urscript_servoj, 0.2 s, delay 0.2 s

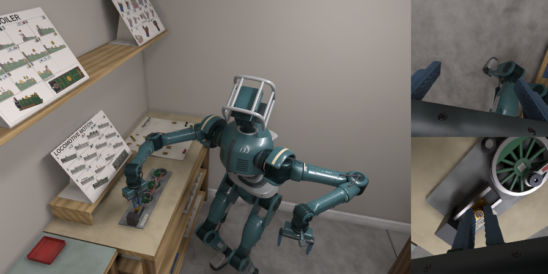R joints 79 36 -72 77 -101 99 -53, 551 -222 74, -1 0 -100, -100 -3 1, 14. L joints 90 122 -100 141 -98 84 -135, 189 420 33, 0 0 -100, 42 -91 0, 110. Torso joints 356. Base. Camera 1050 703 1107, -61 -59 -54, -71 71 2
servoj([1.3854, 0.6222, -1.2609, 1.3410, -1.7581, 1.7334, -0.9226]) # right
rq_move(222) # right
servoj([1.5739, 2.1303, -1.7531, 2.4674, -1.7118, 1.4596, -2.3611]) # left
rq_move(0) # left
set_torso([0.356])
set_base([0.000, 0.000, 0.0000])

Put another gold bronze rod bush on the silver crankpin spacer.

servoj([1.4003, 0.6215, -1.2560, 1.3417, -1.7501, 1.7497, -0.9205]) # right
rq_move(193) # right
servoj([1.5739, 2.1312, -1.7537, 2.4674, -1.7124, 1.4588, -2.3617]) # left
